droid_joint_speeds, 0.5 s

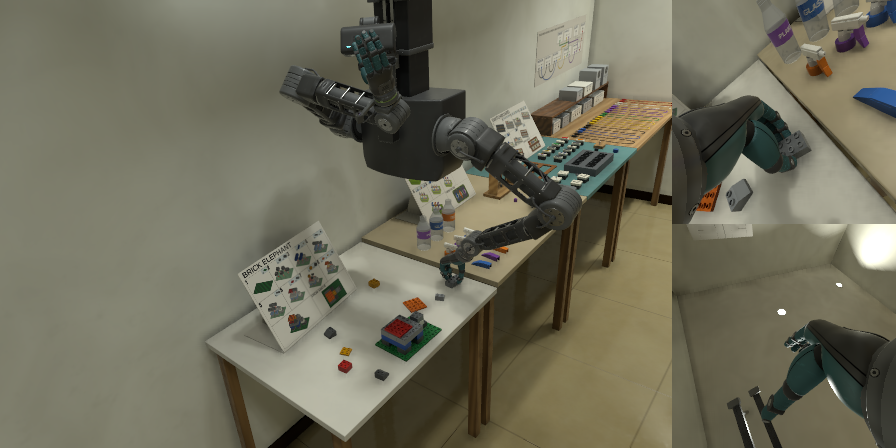R joints 127 -7 -97 93 -25 -96 -31, 396 159 1701, 11 -41 91, 63 73 25, 96, tips 15 -12 123, 21 106 124, 4 106 125, -13 107 122. L joints -15 60 -85 117 -8 -21 -6, -65 130 782, -1 0 -100, 11 99 0, 29, tips 15 -23 125, 24 -67 126, 6 -67 126, -10 -41 66. Torso joints 500. Base. Camera 1350 999 1862, -62 -64 -44, -68 73 -11

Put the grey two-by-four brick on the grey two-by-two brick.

[0.00, 0.00, 0.00, 0.00, 0.00, 0.00, 0.00, 0.00, 0.000, 0.000, 0.000, 0.000, 0.000, 0.000, 0.000, 0.000, 0.000, 0.000, 0.000, 0.000, 0.09, 0.14, -0.03, 0.23, 0.12, -0.09, -0.04, 0.88, 0.005, -0.042, -0.012, -0.002, 0.012, -0.006, 0.000, 0.017, -0.007, 0.000, 0.001, -0.010, 0.000, 0.000, 0.000, 0.000]
